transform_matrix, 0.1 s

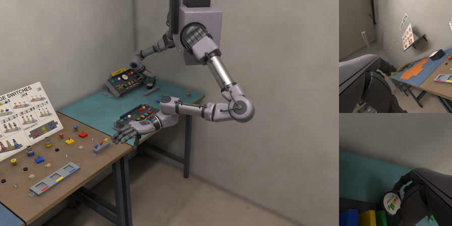R 157 -638 31, -1 0 -100, -99 -14 1, 29, tips 14 16 124, 23 76 125, 5 44 68, -11 40 60, -27 38 55. L 379 374 228, 60 22 -77, -72 -26 -64, 96, tips 15 12 123, 26 -105 124, 5 -106 125, -16 -106 122, -40 -102 103. Base. Camera 385 1460 981, -15 -86 -49, -99 17 1
right matrix: 0.136 -0.991 -0.014 0.157 -0.991 -0.136 -0.005 -0.638 0.003 0.014 -1.000 0.031; gripper: 0.029; thumb: 0.014 0.016 0.124; index: 0.023 0.076 0.125; middle: 0.005 0.044 0.068; ring: -0.011 0.040 0.060; little: -0.027 0.038 0.055
left matrix: 0.338 -0.721 0.605 0.379 -0.941 -0.260 0.216 0.374 0.001 -0.642 -0.767 0.228; gripper: 0.096; thumb: 0.015 0.012 0.123; index: 0.026 -0.105 0.124; middle: 0.005 -0.106 0.125; ring: -0.016 -0.106 0.122; little: -0.040 -0.102 0.103
base: 0.000 0.000 0.000

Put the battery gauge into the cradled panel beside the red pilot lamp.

right matrix: 0.136 -0.991 -0.013 0.157 -0.991 -0.135 -0.005 -0.638 0.003 0.014 -1.000 0.033; gripper: 0.014; thumb: 0.016 0.034 0.121; index: 0.022 0.058 0.122; middle: 0.005 0.044 0.065; ring: -0.011 0.040 0.058; little: -0.027 0.038 0.054
left matrix: 0.338 -0.721 0.605 0.378 -0.941 -0.260 0.216 0.373 0.001 -0.642 -0.766 0.227
